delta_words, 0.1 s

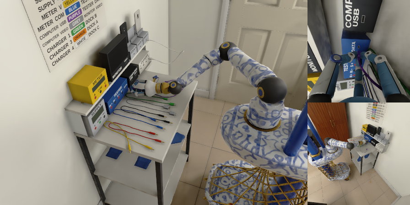R -158 884 1093, -94 21 27, 8 90 -44, 2, tips 0 -10 146, 7 6 145, -7 4 144. Base. Camera 1749, -3 67 74, 100 4 0

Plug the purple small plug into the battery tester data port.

R close 2t500513493i486489490m512493492
